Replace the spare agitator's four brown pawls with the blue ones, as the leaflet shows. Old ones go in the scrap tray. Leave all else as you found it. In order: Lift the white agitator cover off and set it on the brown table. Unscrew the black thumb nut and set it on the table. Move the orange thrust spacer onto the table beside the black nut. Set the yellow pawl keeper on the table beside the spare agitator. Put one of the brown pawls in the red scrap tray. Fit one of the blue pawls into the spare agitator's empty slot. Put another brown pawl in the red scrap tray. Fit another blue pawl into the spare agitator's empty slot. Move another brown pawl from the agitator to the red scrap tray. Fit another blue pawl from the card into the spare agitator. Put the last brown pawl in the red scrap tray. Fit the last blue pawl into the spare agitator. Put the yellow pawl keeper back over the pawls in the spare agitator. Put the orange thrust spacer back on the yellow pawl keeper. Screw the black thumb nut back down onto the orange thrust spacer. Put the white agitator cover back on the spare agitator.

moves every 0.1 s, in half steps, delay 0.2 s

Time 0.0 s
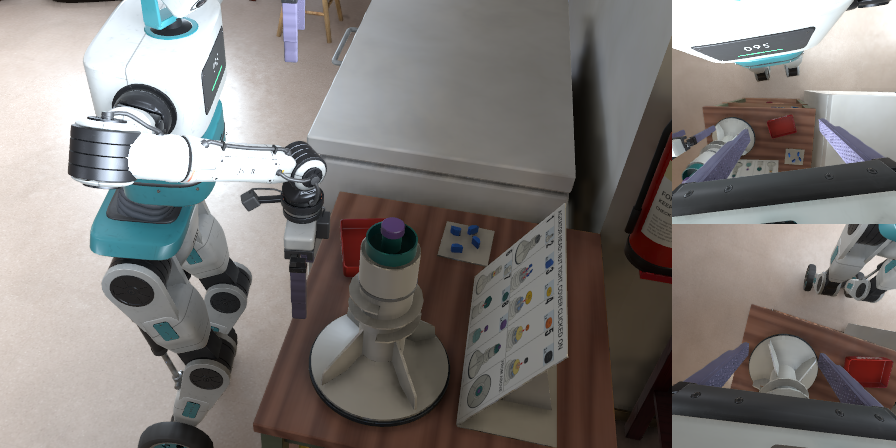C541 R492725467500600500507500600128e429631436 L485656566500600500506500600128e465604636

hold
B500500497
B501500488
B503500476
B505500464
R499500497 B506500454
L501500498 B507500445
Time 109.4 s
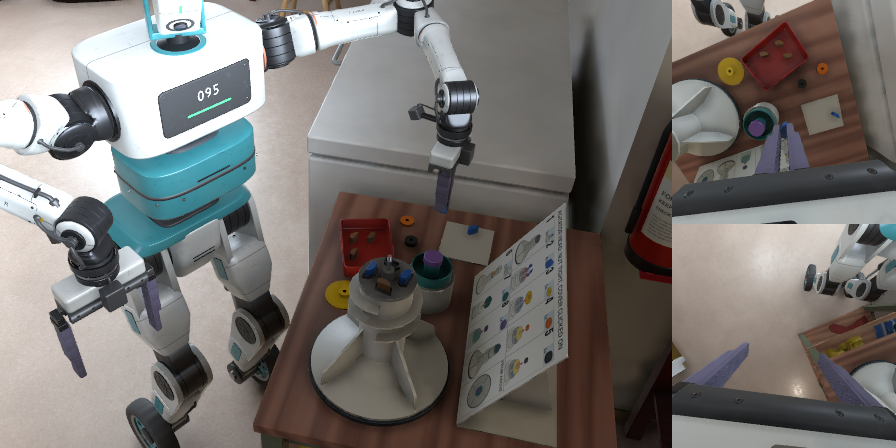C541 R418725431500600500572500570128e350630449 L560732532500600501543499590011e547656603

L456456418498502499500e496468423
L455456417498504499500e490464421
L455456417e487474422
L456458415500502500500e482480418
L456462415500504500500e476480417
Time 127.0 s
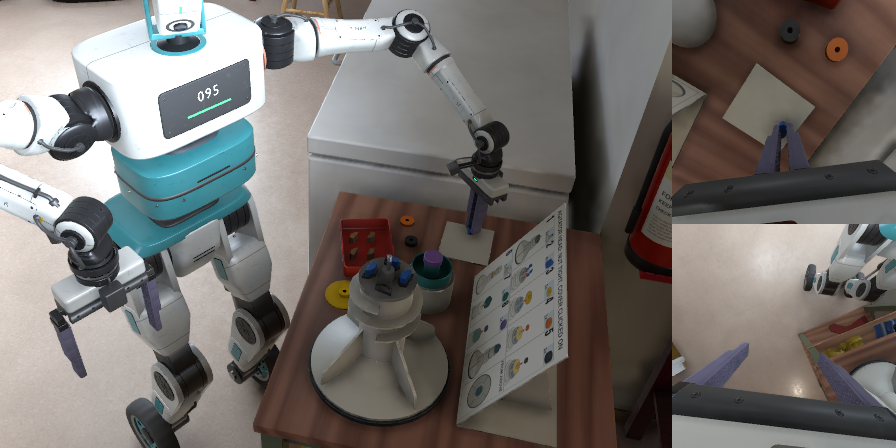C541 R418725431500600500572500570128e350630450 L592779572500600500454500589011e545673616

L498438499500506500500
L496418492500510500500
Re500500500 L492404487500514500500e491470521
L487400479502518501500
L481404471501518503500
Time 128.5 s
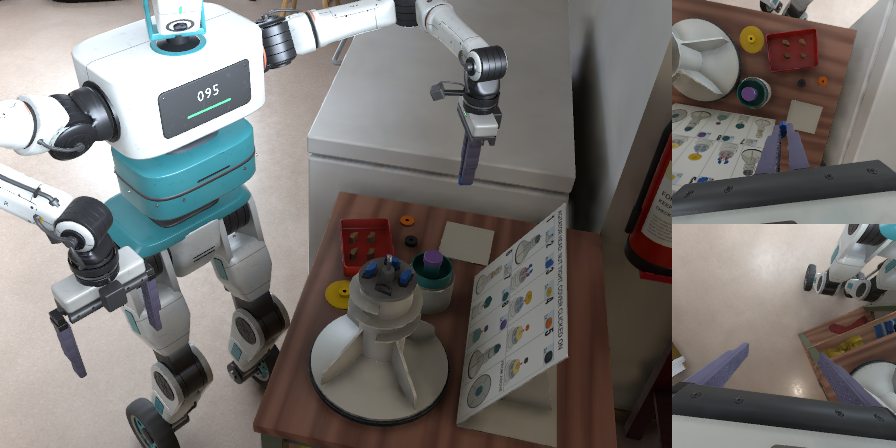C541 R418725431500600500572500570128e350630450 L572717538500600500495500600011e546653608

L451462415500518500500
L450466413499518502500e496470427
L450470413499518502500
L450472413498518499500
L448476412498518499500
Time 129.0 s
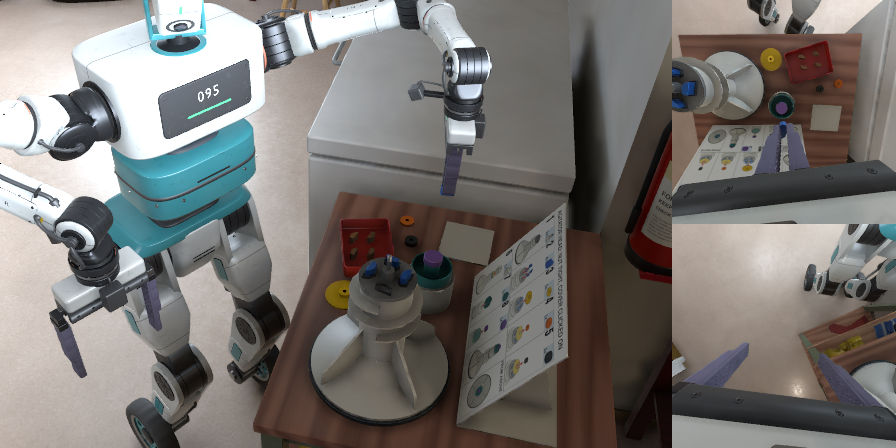C541 R418725431500600500572500570128e350630450 L558707514500600501513499599011e546645588

L447478410497518501500
L447480410499518502500
L449482411500518500500
L449484411498518499500e459488413
L446490411498518499500e453490416
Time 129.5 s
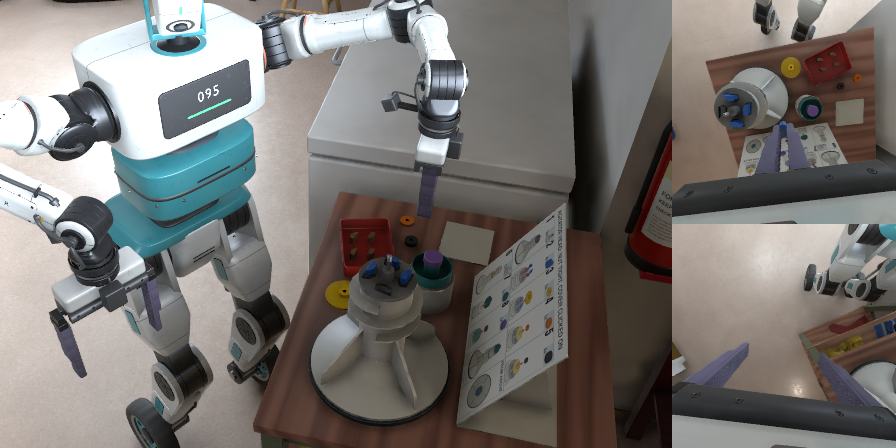C541 R418725431500600500572500570128e350630450 L544701490499600501530499595011e539642564

L447498410498518499500
L451510412498518499500
L458534426498518499500
L469550446498516499500
L486546471
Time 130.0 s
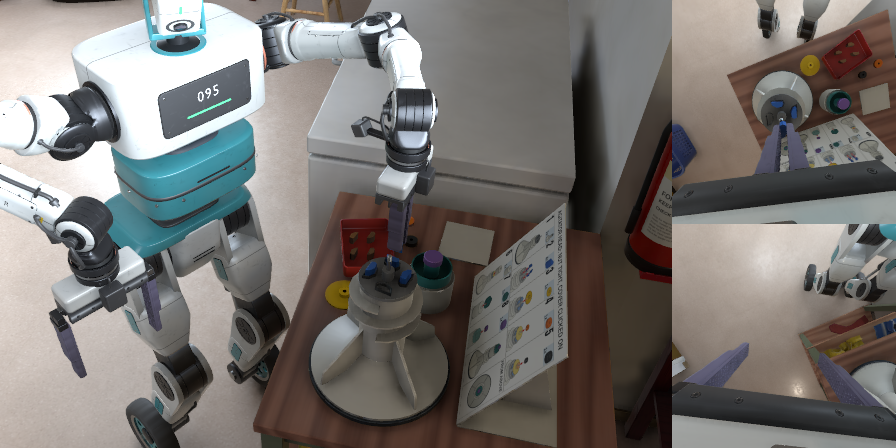C541 R418725431500600500572500570128e350630450 L530701468500600501545499589011e527643544

L497534491499504502500
L500518500
L499506502500500500500
hold
hold
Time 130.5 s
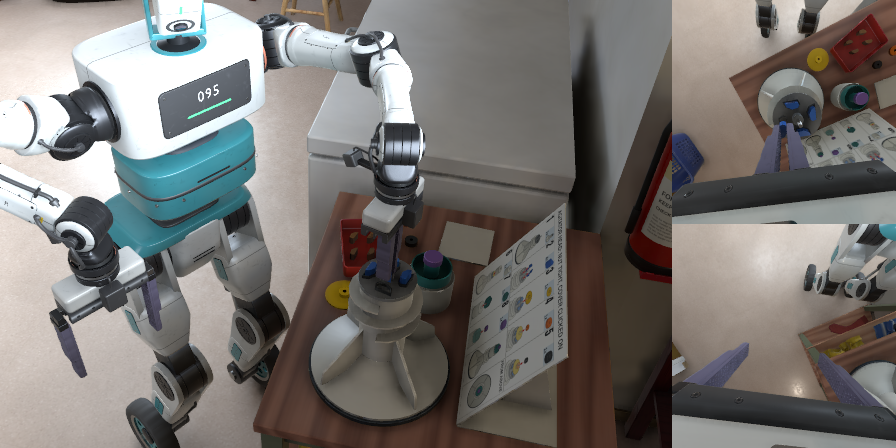C541 R418725431500600500572500570128e350630450 L527711462499600500550500586011e523649537

hold
L503508499
L503518499
L500522500
L500522500
L500520500
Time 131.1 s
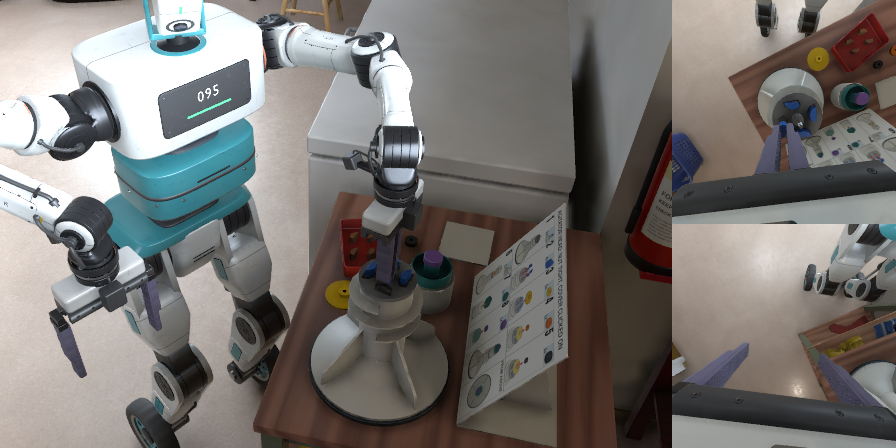C541 R418725431500600500572500570128e350630450 L528713462500600500550500587011e524650537

L500516500
L500512500
L500510500
hold
hold
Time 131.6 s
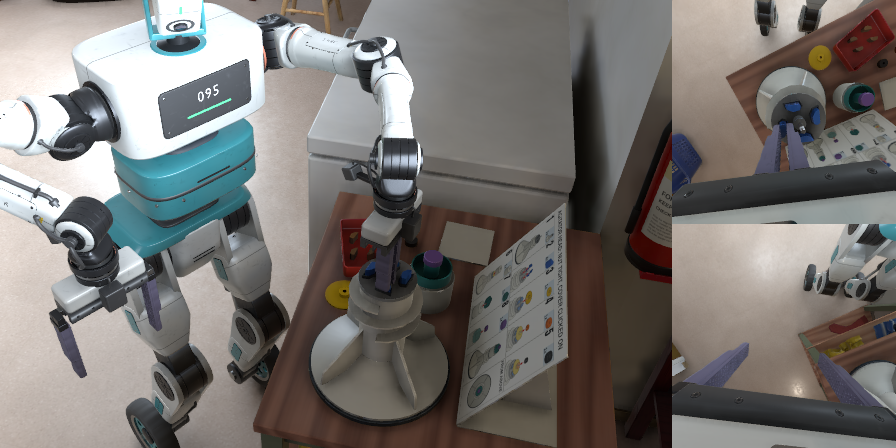C541 R418725431500600500572500570128e350630450 L528718462500600500550500587011e524652537

L500502500500500500510
L500502500500500500505
hold
hold
hold
hold
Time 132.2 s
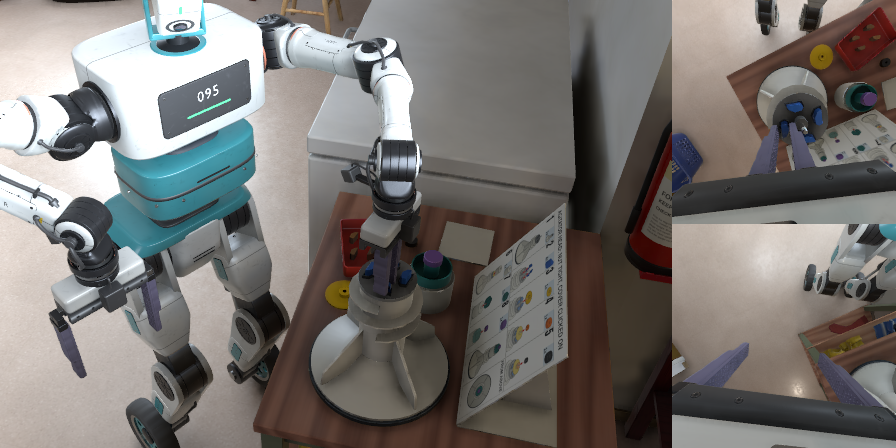C541 R418725431500600500572500570128e350630450 L527718462500600500550500587018e525652537

L502498501
L502486501
L502468501500500500530
L501442503
L497422508
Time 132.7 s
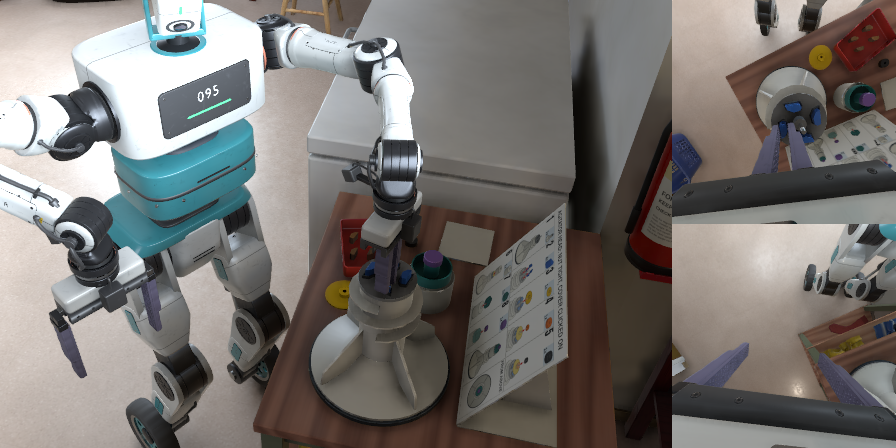C541 R418725431500600500572500570128e350630450 L528717462500600500550500587016e524651537

L491414525
L494410556
L482450577
L477506588e554480584
L476544590
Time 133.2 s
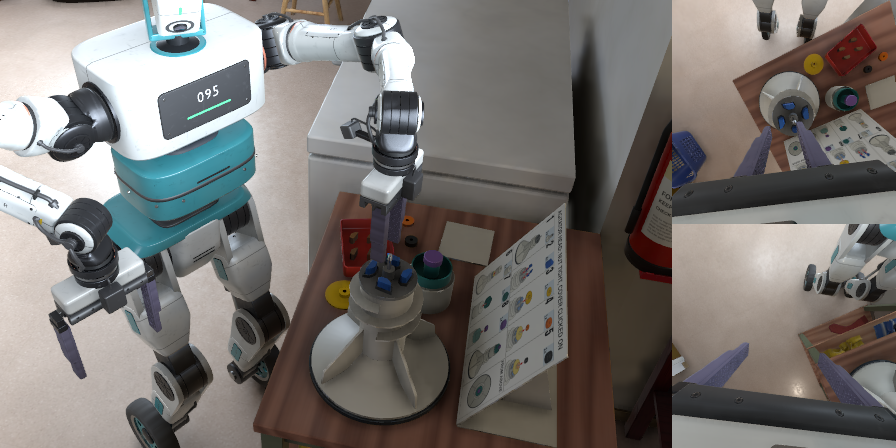C541 R418725431500600500572500570128e350630450 L526696470500600499550501587046e528640547

L474562589
L475574584502500501500
L478580579
L478584572
L482588567e523530544
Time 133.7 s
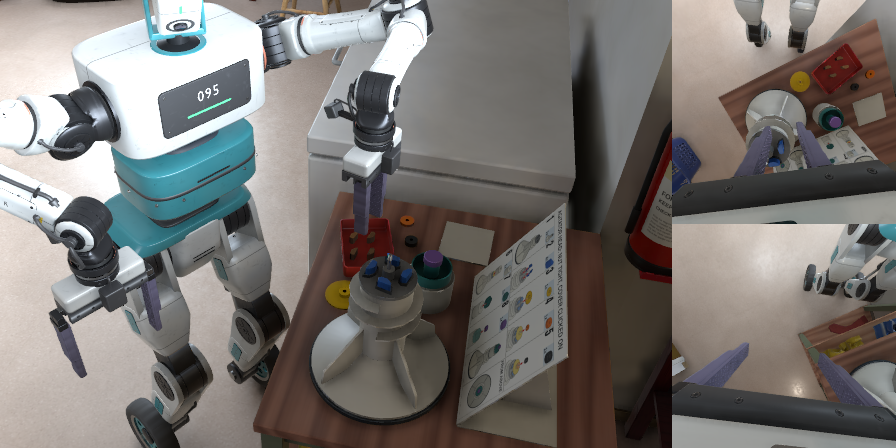C541 R418725431500600500572500570128e350630450 L519710494501600499550500587046e541643568

L484590559e517528535
L485594555
L486600546
L489602538
L492604531
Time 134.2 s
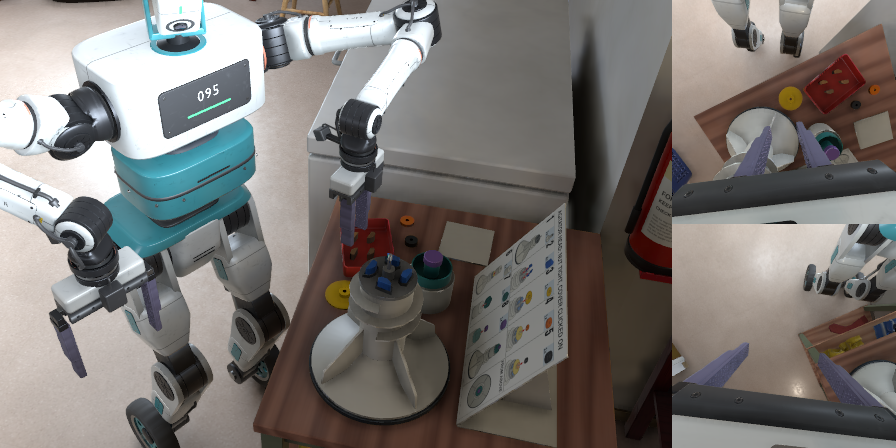C541 R418725431500600500572500570128e350630450 L515735511500600500550500587046e547654578

L493606524
L495604518e502546489
L497596512
L499570504
L499544502
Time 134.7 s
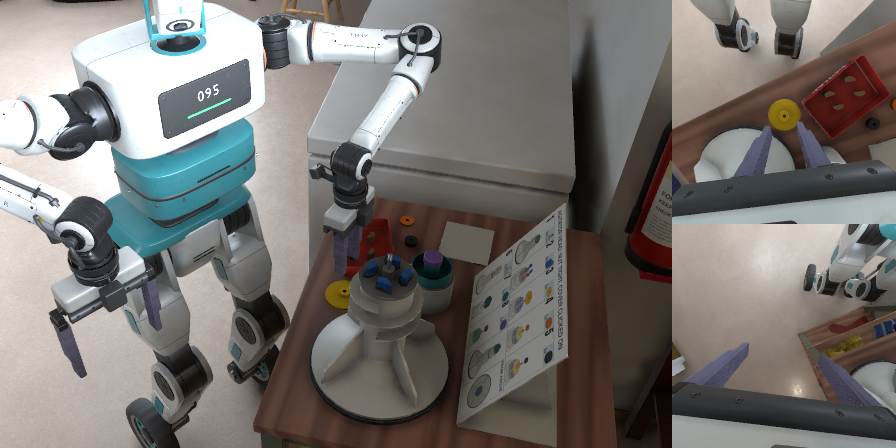C541 R418725431500600500572500570128e350630450 L513764518500600500550500587046e548667576

L502520501
L500506500
hold
hold
hold
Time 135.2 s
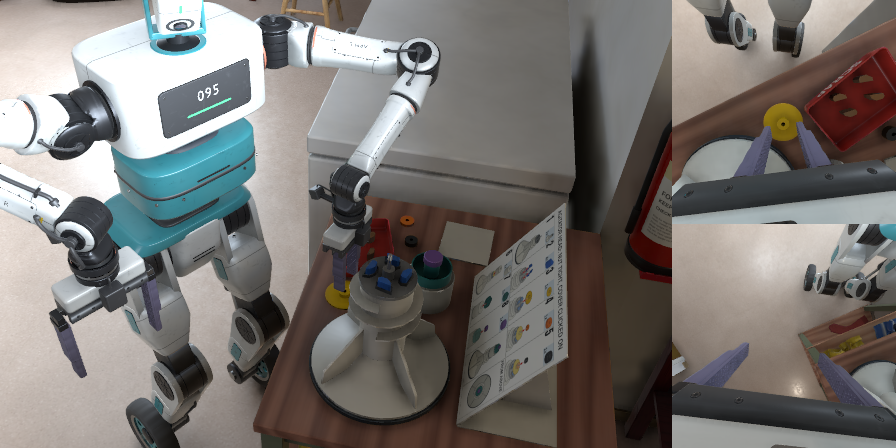C541 R418725431500600500572500570128e350630450 L513773519500600500550500587046e548671575

L498512499
L499528497
L499536497
L498536499
L500530500
L502522501
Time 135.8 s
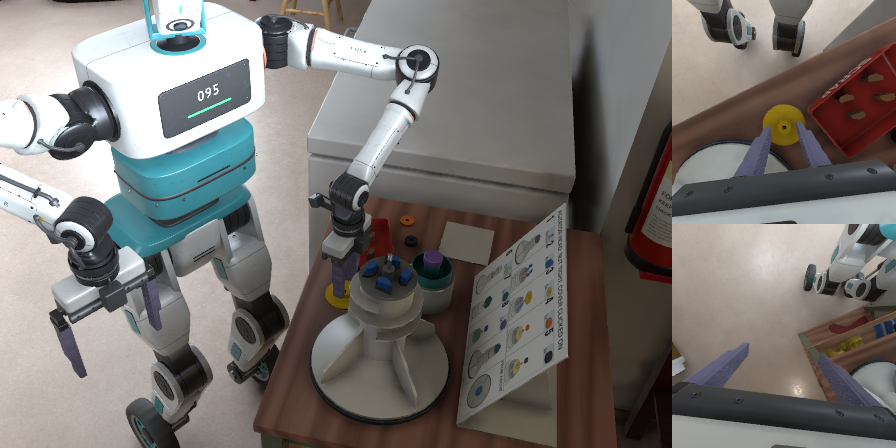C541 R418725431500600500572500570128e350630450 L512779518500600500550500587046e547674574

L500510500
hold
hold
L500500500500500500460
L500500500500500500460
L500500500500500500460
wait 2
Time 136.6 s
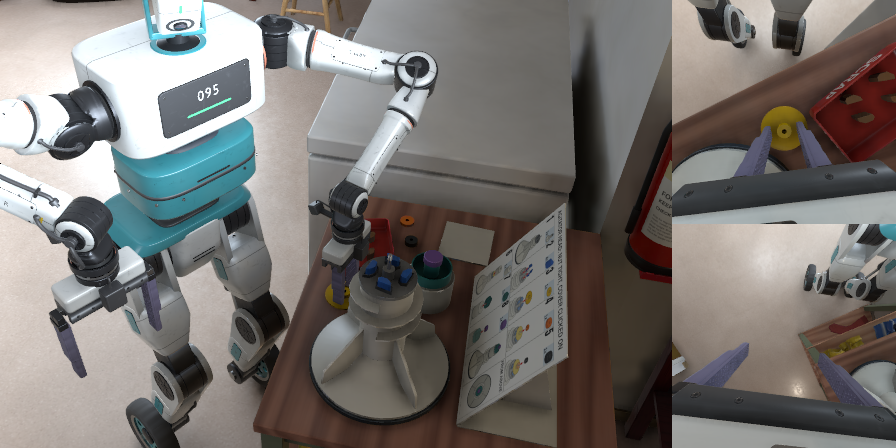C541 R418725431500600500572500570128e350630450 L512783518500600500550500587046e546677573

L500500500500500500473
hold
hold
L500486500
L500470500500498500500
L500450500500492500500
